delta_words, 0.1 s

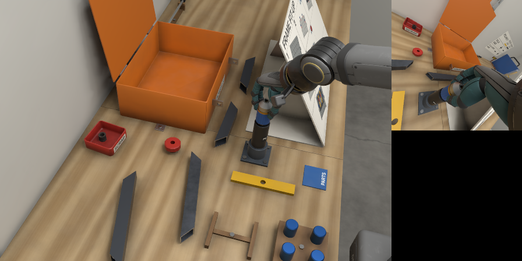R 162 603 656, 0 100 -1, -48 1 88, 24, tips 12 21 104, 21 58 106, 5 58 106. Base. Camera 1608, 2 71 70, 100 -3 0

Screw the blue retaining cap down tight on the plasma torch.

R right 0 cw 24 tipright 1 close 15t503517495i498490498m500490496 B500500500
